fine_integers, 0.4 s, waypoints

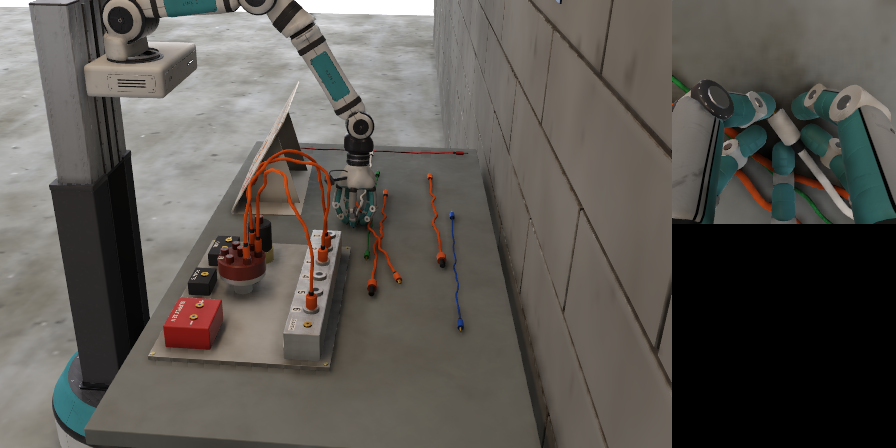R 652 -97 6, -2 -15 -99, 12 98 -16, 29, tips 0 -24 146, 22 -7 147, 13 16 146, -13 17 146, -21 -7 147. Base. Camera 771 -1884 832, -9 90 -42, 100 10 0
65151,-9723,643,-1850,-31171,2441,2864,0,-2428,14631,2154,-677,14651,1317,1639,14578,-1309,1725,14565,-2141,-665,14662,0,0,0

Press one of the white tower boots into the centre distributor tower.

65088,-9467,479,-1805,-30572,5993,2929,0,-2404,14629,1375,-469,14659,1357,1784,14681,-1233,1692,14647,-1336,-412,14669,-3,-19,0
